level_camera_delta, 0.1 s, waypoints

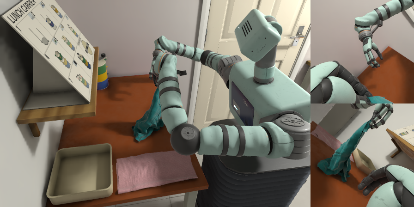R 2 604 1064, -11 95 -29, -35 -31 -88, 44, tips 12 11 104, 18 68 105, 3 68 105. L 15 500 841, -7 97 21, 27 22 -94, 0, tips 9 -33 105, 16 -40 105, 3 -41 106. Base. Camera 753, 1 59 80, 100 -1 0

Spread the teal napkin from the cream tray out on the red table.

R465521483514495495500t500500500i500500500m500499499 L567561504491495496500t504485495i500509496m501507497 B500500500
